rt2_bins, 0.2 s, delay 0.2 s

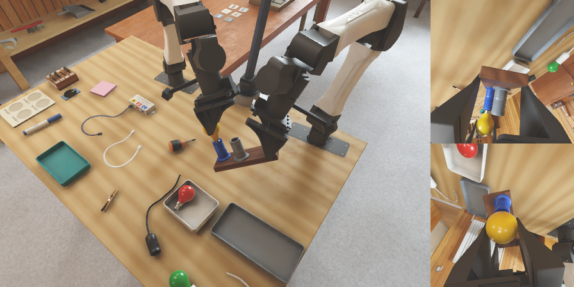R 343 70 187, 16 50 -85, -89 -31 -35, 44. L 309 224 163, 41 -24 -88, 89 32 33, 63. Camera 733 351 696, -53 -37 -77, -54 84 -3

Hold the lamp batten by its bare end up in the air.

0 128 128 128 133 175 50 120 128 128 128 129 128 127 73
